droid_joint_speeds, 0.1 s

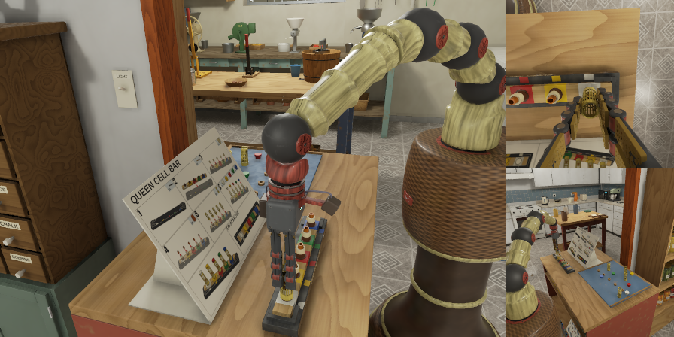R joints -38 57 11 45 0 67 59, 672 501 98, 0 0 -100, 36 93 0, 24. Torso joints 263. Base. Camera 750 1093 595, -3 -91 -42, -100 5 -4

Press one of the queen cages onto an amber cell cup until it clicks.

[0.00, -0.05, 0.02, 0.05, 0.00, -0.03, 0.00, 0.89, 0.001, 0.000, 0.000, 0.00]
